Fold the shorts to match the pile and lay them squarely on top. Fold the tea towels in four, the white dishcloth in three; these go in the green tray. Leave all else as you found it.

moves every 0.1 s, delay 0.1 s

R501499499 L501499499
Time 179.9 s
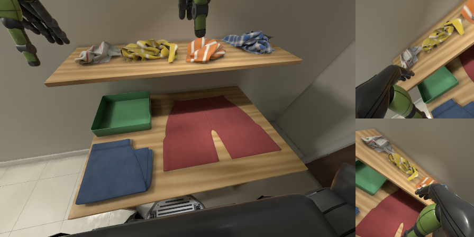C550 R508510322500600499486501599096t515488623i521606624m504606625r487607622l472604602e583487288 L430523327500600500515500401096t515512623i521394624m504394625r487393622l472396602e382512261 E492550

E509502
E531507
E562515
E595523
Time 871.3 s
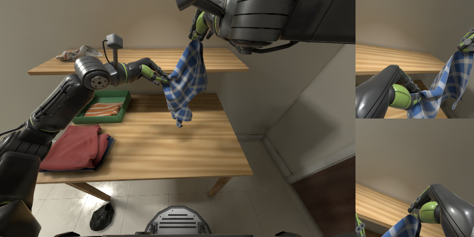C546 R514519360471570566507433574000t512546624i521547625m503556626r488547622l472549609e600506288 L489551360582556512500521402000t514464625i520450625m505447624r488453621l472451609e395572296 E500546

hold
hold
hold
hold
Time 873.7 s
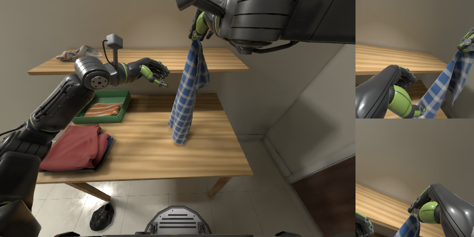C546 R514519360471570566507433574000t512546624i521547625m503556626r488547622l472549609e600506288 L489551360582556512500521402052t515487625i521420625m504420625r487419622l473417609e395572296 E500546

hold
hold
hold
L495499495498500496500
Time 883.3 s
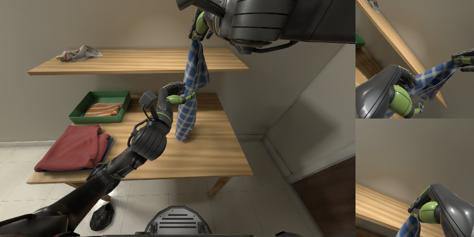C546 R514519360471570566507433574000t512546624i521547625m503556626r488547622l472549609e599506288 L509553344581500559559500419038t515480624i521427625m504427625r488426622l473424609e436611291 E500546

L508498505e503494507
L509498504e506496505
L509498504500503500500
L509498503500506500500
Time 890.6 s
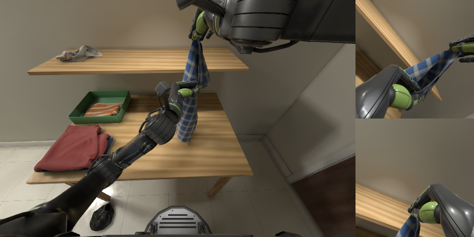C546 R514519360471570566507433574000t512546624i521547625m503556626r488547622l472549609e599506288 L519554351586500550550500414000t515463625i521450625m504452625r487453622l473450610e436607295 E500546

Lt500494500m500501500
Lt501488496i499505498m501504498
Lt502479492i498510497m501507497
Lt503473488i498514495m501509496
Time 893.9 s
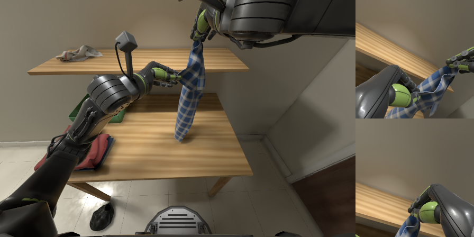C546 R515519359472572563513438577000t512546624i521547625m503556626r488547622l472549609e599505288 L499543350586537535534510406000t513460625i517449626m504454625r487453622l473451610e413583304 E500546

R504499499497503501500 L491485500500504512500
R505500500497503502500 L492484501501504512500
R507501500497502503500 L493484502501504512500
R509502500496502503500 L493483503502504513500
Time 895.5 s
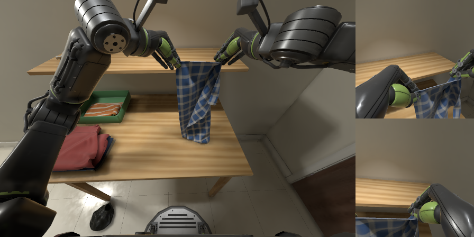C546 R538538360454574549532462587000t512547624i521547625m503556626r488547622l472549609e619523279 L503537355558578523503526404000t514459625i517449626m504454625r487453622l473451610e418557314 E500546

R519521499498497507500 L521509500501502503500
R517520499498497508500 L519507500501502502500
R516519499498497508500 L518505500501502501500
R516518499498496508500 L518505499500502500500
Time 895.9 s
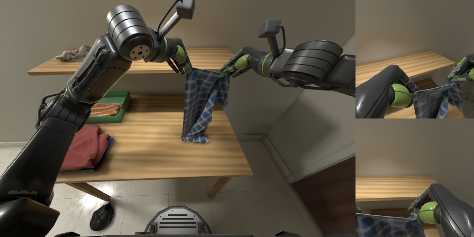C546 R546547360443569544532469589000t512547624i521547625m503556626r488547622l472549609e626534271 L513541356556580522499528404000t514459625i517449626m504454625r487453622l473451610e424556316 E500546

R516517499499496508500 L517504500
R516517499499496508500 L517504500500502500500
R515516499499496508500 L518504499
R514515499499497507500 L517504500500502499500
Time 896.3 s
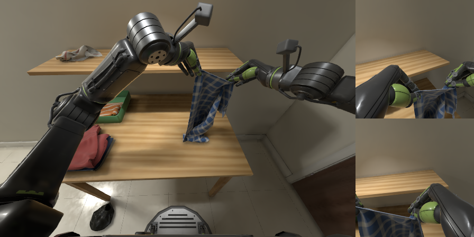C546 R553555360432562539530474592000t512547624i521547625m503556626r488547622l472549609e630541264 L521543356556580521496527404000t514459625i517449626m504454625r487453622l473451610e430557317 E500546

R514515499499497507500 L517503499
R513515499499497507500 L517502499500501500500
R513514498499497507500 L517501499501502500500
R513514498498496507500 L517501499
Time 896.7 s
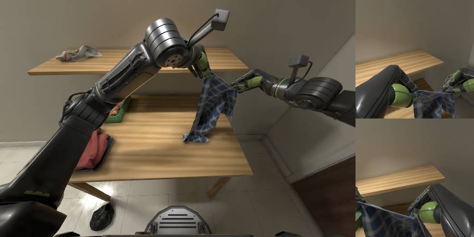C546 R559562360424555535528479594000t512547624i521547625m503556626r488547622l472549609e632545258 L529545356557580519494528404000t514459625i517449626m504454625r487453622l473451610e437557318 E500546

R512514498498496506500 L517502499500501500500
R512513499499498506500 L516501499500502500500
R507508499 L509499499
hold
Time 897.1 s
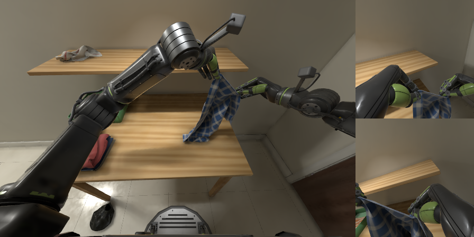C546 R563567359418549531526483595000t512548624i522547625m503556626r488547622l472549609e633547255 L536546356557580518491527404000t514459625i517449626m504454625r487453622l473451610e442557319 E500546

hold
hold
hold
hold
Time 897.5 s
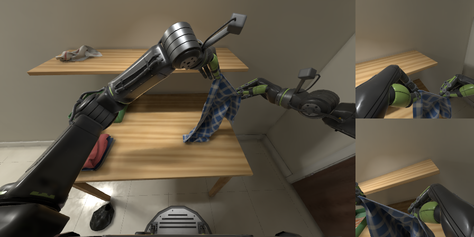C546 R563568359419549531526483595000t512548624i522547625m503556626r488547622l472549609e633547255 L536546356557580518492528404000t514459625i517449626m504454625r487453622l473451610e442557319 E500546

hold
hold
R497498499t506524489i498487494m502492496r500501500l500502500
R496497499t504506497i499501500m501502499r499511501l498509501
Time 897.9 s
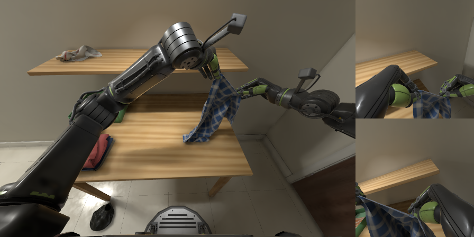C546 R563567359419549531526483595000t512548624i521547625m503556626r488547622l472549609e633547255 L536546356557580518492528404000t514459625i517449626m504454625r487453622l473451610e442557319 E500546

Rt503482501i501520502m501515499r499522501l498521501
Rt504473501i501526501m501520499r499524501l500528500
R498498498t504470502i501523501r501516500
Rt501480500i499515499m500510500r501509499
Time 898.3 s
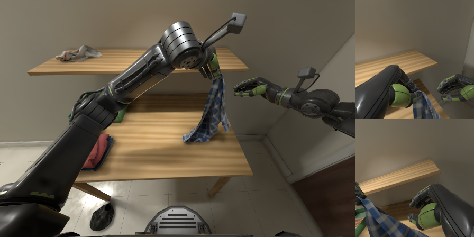C546 R563567359419549531526483595032t515525625i522571626m504574625r487572623l471576610e633547255 L536546356557580518492528404000t514459625i517449626m504454625r487453622l473451610e442557319 E500546

Rr501507499l501504499
hold
Rt500499500
hold
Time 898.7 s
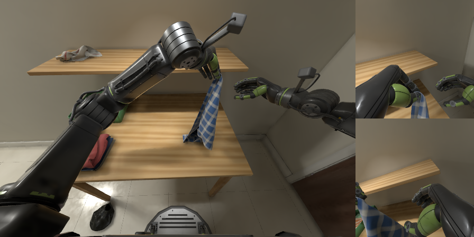C546 R563567359419549531526483595047t515516624i521577625m504578625r488578622l472580609e633547255 L536546356557580518492528404000t514459625i517449626m504454625r487453622l473451610e442557319 E500546

hold
hold
R497499499 L499499499
R496498499
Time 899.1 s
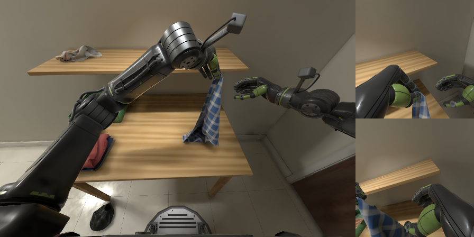C546 R563567359419549531526483595047t515516624i521578625m504578625r488578622l472580609e633547255 L536546356557580518492528404000t514459625i517449626m504454625r487453622l473451610e442557319 E500546

hold
hold
hold
hold
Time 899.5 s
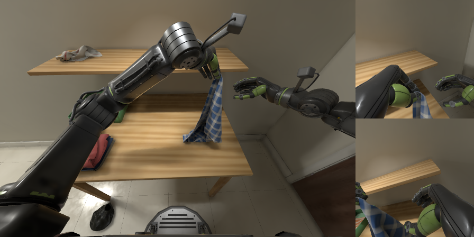C546 R562567359419549531526483595047t515516624i521578625m504578625r488578622l472580609e633547256 L536546356557580518492528404000t514459625i517449626m504454625r487453622l473451610e442557319 E500546

R508501498500500504500
R517504498500500508500
R517506498500501509500
R513506499500502508500
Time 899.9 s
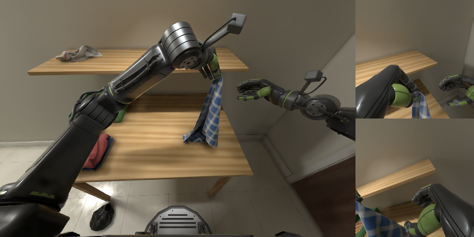C546 R568569359414541531528486595047t515516624i521578625m504578625r488578622l472580609e633549252 L536546356557580518492528404000t514459625i517449626m504454625r487453622l473451610e442557319 E500546

R507506499500501505500
R502505499500500503500
R500504498500500503500
R500503498500501503500
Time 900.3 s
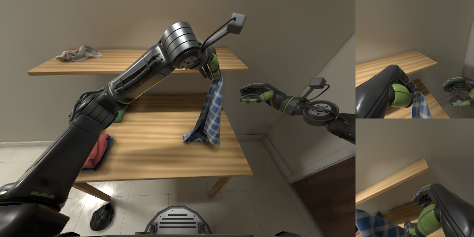C546 R570571359412536532529488595047t515516624i521578625m504578625r488578622l472580609e634551251 L536546356557580518492528404000t514459625i517449626m504454625r487453622l473451610e442557319 E500546

R499503498500501502500
R499504498500500502500
R501504498500500503500
R501504498
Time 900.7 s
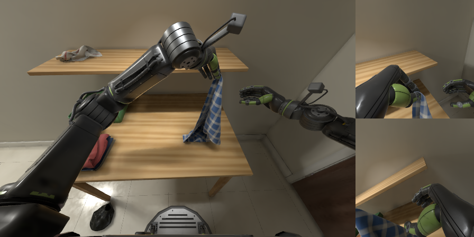C546 R571574358411532532531489595047t515516624i521578625m504578625r488578622l472580609e634553250 L536546356557580518492528404000t514459625i517449626m504454625r487453622l473451610e442557319 E500546

R499504498501500502500
R498504498501500502500
R501505497501500503500
R501504497
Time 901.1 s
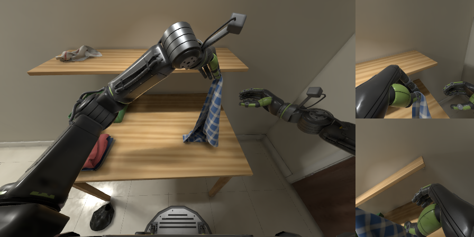C546 R571576358410530533531489595047t515516624i521578625m504578625r488578622l472580609e634557250 L536546356557580518492528404000t514459625i517449626m504454625r487453622l473451610e442557319 E500546

R501506497500500503500
R502505498
R501504498500501502500
R500505498
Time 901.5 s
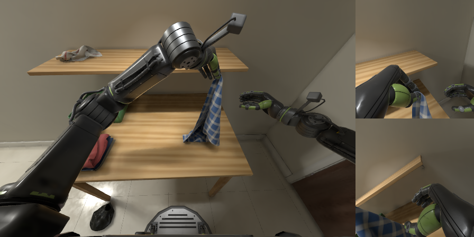C546 R572578357410527533532491594047t515516624i521578625m504578625r488578622l472580609e633563248 L536546356557580518492528404000t514459625i517449626m504454625r487453622l473451610e442557319 E500546

R500505497500500502500
R500506497501500503500
R500516496501500505500
R502528493500501508500
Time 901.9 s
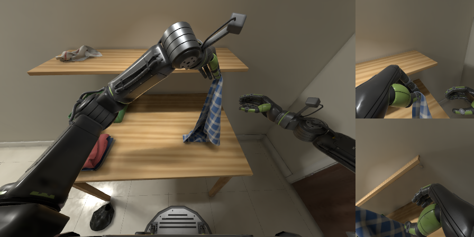C546 R572581357409524533532491594047t515516624i521578625m504578625r488578622l472580609e632567247 L536546357557580518492528404000t514459625i517449626m504454625r487453622l473451610e442557319 E500546

R502533492500501509500
R500530493500501508500
R497528495500500507500
R495526496500499506500e469546493
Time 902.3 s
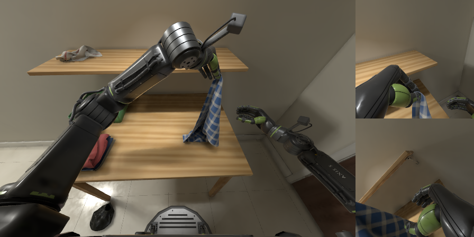C546 R573597354407511534534496594047t515516624i521578625m504578625r488578622l472580609e621594240 L536546357557580518492528404000t514459625i517449626m504454625r487453622l473451610e442557319 E500546

R494525496500500505500e468542494
R494524496500500504500e468536495 Le499497500
R493522496500500504500e467532497
R493520497500500504500e465529498
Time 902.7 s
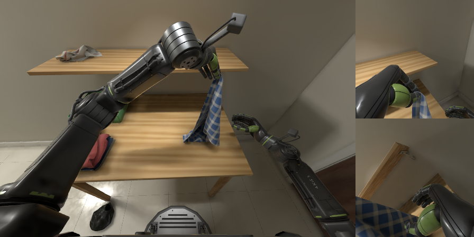C546 R570608352406504534534499594047t515516624i521578625m504578625r488578622l472580609e607611238 L536546357557580518492528404000t514459625i517449626m504454625r487453622l473451610e441556319 E500546

R492519497500500503500e463527500
R492517497501500503500e463524502
R494511498e475515502
Re491505502
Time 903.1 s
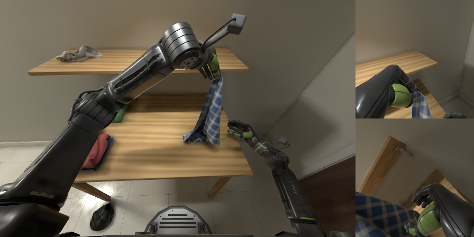C546 R568615351406500534534500594047t515516624i521578625m504578625r488578622l472580609e593621238 L536546357557580518492528404000t514459625i517449626m504454625r487453622l473451610e442556319 E500546

hold
hold
hold
hold
hold
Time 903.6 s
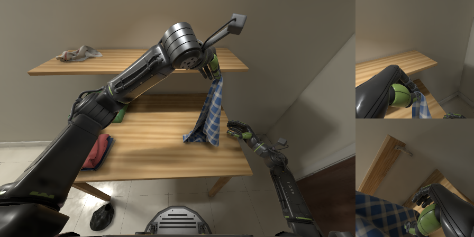C546 R568615351406500534534500594047t515516624i521578625m504578625r488578622l472580609e593621238 L536546357557580518492528404000t514459625i517449626m504454625r487453622l473451610e441556319 E500546

R500498499
hold
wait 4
B492500500
B477500500
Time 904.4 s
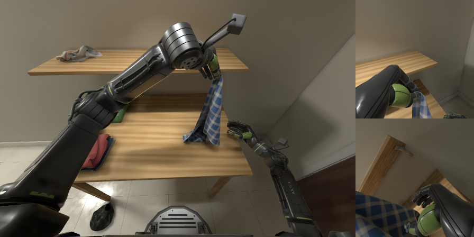C546 R568615351406500534534500594047t515516624i521578625m504578625r488578622l472580609e593621237 L536546357557580518492527404000t514459625i517449626m504454625r487453622l473451610e441556318 E500546

B462500501
B454500501
R499497495500500500500 L499496493 B453500501
B462500501
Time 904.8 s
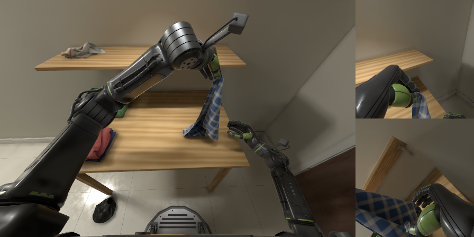C546 R568615350406500534534499594047t515516624i521578625m504578625r488578622l472580609e593621235 L536545355557580518491528404000t514459625i517449626m504454625r487453622l473451610e441556316 E500546

B478500501
hold
hold
hold
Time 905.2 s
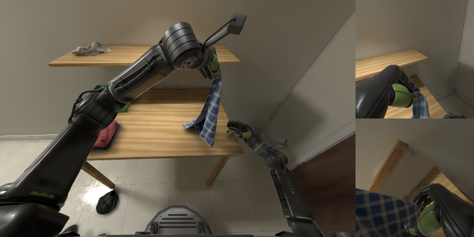C546 R568615353406500534534500594047t515516624i521578625m504578625r488578622l472580609e593621240 L536546358557580518492528404000t514459625i517449626m504454625r487453622l473451610e442557321 E500546

hold
hold
hold
hold
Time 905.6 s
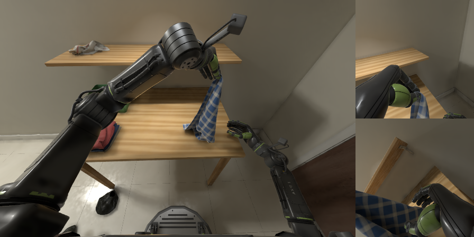C546 R568615351406500534534500594047t515516624i521578625m504578625r488578622l472580609e593621238 L536546356557580518492528404000t514459625i517449626m504454625r487453622l473451610e442556319 E500546

hold
hold
hold
hold
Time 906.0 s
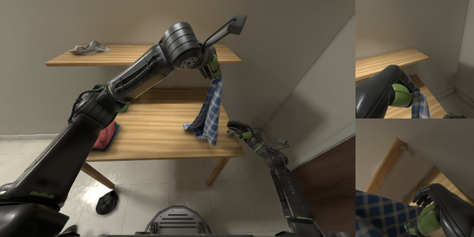C546 R568616351406500534534500594047t515516624i521578625m504578625r488578622l472580609e593621238 L536546357557580518492527404000t514459625i517449626m504454625r487453622l473451610e442556319 E500546

L499499498500496500500
L500500498500492501500
L501500498500490501500
L501500498499489501500
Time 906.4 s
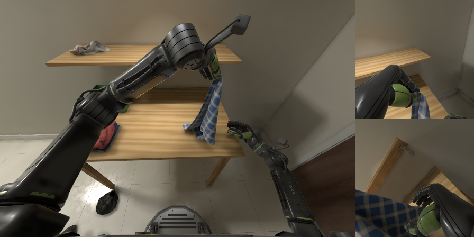C546 R568615351406500534534500594047t515516624i521578625m504578625r488578622l472580609e593621238 L536546357556580521497527404000t514459625i517449626m504454625r487453622l473451610e443556319 E500546

L500501498499489501500
L500501498499488501500
L501501498499487501500
L501502498499486501500e514485499
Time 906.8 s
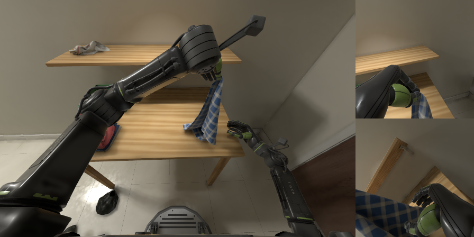C546 R568615351406500534534500594047t515516624i521578625m504578625r488578622l472580609e593621238 L537547356549581530516526405000t514459625i517449626m504454625r487453622l473451610e451552319 E500546

L501502498499486501500e511480499
Re500500501 L501501498499486501500e513478498
L501501498499487501500e513479497
L501501498499488501500e513481496
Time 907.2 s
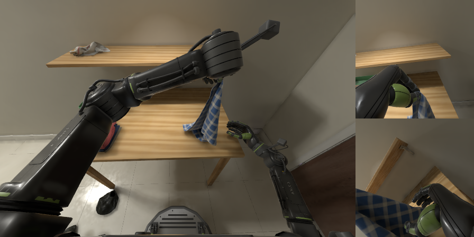C546 R568616351406500534534500594047t515516624i521578625m504578625r488578622l472580609e593621238 L537549356541583539536525410000t515459625i517449625m504454625r487453622l473451610e456544318 E500546

L501499498499488501500e514479495
L501501498499489501500e515480494
L501500498499490501500e513482494
L500501498499491501500e512485494
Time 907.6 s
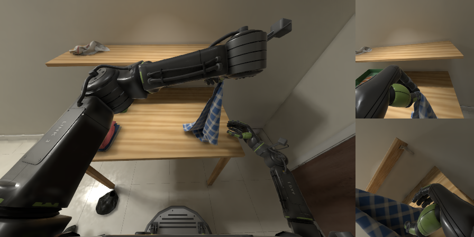C546 R568615351406500534534500594047t515516624i521578625m504578625r488578622l472580609e593621238 L538549356533584544550524417000t515459625i517449625m504455625r487453622l473451610e462535316 E500546

hold
L499499499
L498498499500499500500
hold
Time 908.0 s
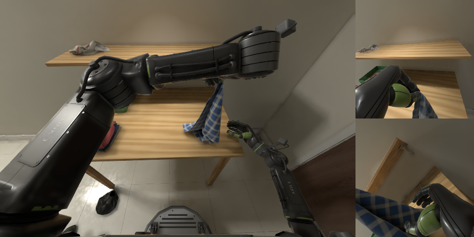C546 R568615351406500534534500594047t515516624i521578625m504578625r488578622l472580609e593621238 L538549356529584546555524420000t515459625i517449625m504455625r487453622l473451610e464532315 E500546

hold
hold
L499499499
hold
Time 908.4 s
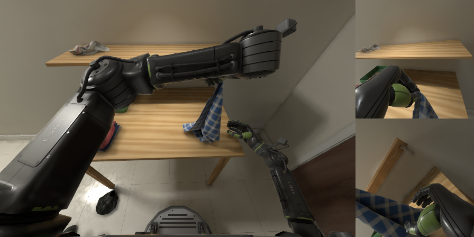C546 R568615351406500534534500594047t515516624i521578625m504578625r488578622l472580609e593621238 L538549356529584546556524421000t515459625i517449625m504455625r487453622l473451610e464532315 E500546

L499499499
hold
hold
hold
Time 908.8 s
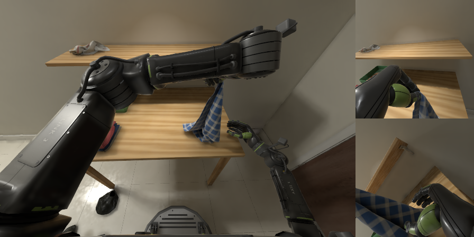C546 R568615351406500534534500594047t515516624i521578625m504578625r488578622l472580609e593621238 L538549356529584546556524421000t515459625i517449625m504455625r487453622l473451610e464532315 E500546

hold
hold
hold
hold
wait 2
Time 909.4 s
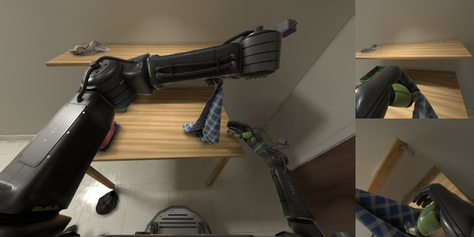C546 R568615351406500534534500594047t515516624i521578625m504578625r488578622l472580609e593621238 L538549356529584546556524421000t515459625i517449625m504455625r487453622l473451610e464532315 E500546

hold
hold
hold
hold
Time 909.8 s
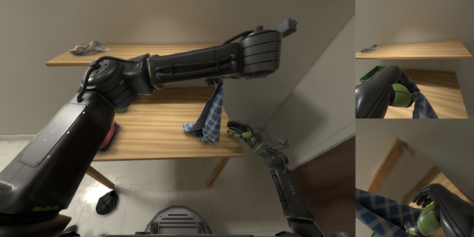C546 R568615351406500534534500594047t515516624i521578625m504578625r488578622l472580609e593621238 L538549356529584546556524421000t515459625i517449625m504455625r487453622l473451610e464532315 E500546

hold
hold
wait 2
R500499500 L497492501502504498500e491491500
R500499502 L495484504503508497500e482482499
